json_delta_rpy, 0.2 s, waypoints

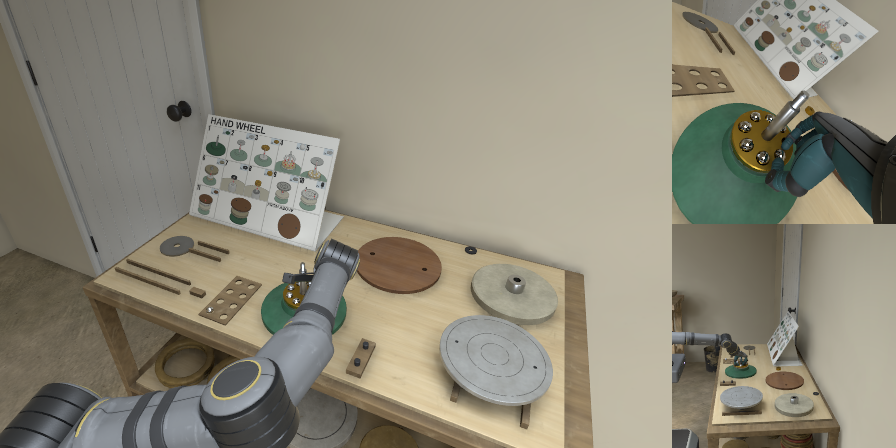R 537 -116 66, -7 16 -98, 92 38 0, 9, tips 15 24 90, 15 52 92, 5 38 53. Base. Camera -71 -422 701, 77 33 -55, 41 -91 2

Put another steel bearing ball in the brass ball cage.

{"arm": {"grip": 0.19, "thumb": {"thumb_x": -1.0, "thumb_y": -4.0, "thumb_z": 0.1}, "index": {"index_x": -1.0, "index_y": 7.0, "index_z": 0.0}, "middle": {"middle_x": 0.0, "middle_y": -1.0, "middle_z": 4.0}}, "base": {"forward": -0.2, "left": -0.2, "turn_left": 0.0}}
